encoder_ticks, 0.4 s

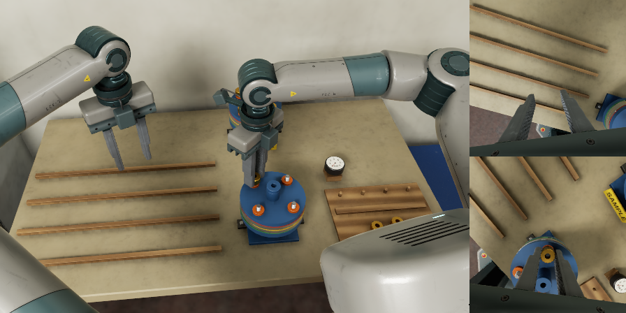R joints 103 12 -93 97 -77 88 -136, 554 37 986, 0 0 -100, 64 -77 0, 26. L joints 115 49 -100 101 -72 95 -107, 585 297 1062, 0 0 -100, 36 -93 0, 50. Torso joints 641. Camera -33 176 1688, 68 -11 -73, -17 -99 -1
3222,2184,988,3151,1168,3050,504,26,3357,2602,910,3201,1226,3134,829,50,641

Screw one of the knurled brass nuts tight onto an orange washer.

3263,2181,933,3151,1204,2999,1182,14,3357,2602,910,3200,1226,3134,829,50,641
